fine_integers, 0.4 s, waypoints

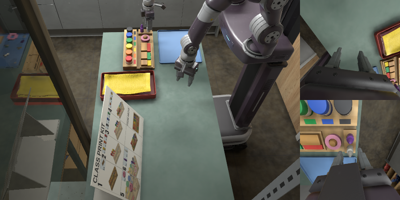R 496 -313 77, 0 1 -100, 11 -99 -1, 47. L 379 221 170, -1 0 -100, 78 -63 -1, 50. Base. Camera 620 1000 1120, -6 -58 -81, -99 10 0
49605,-31273,7655,-31312,-1759,-54,4696,37888,22142,17040,-28323,-13455,122,5047,0,0,0

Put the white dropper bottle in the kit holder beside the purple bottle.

48610,-31172,13655,-31333,-1933,-161,8304,37868,22189,17118,-28331,-13457,120,5047,-5,4,-1
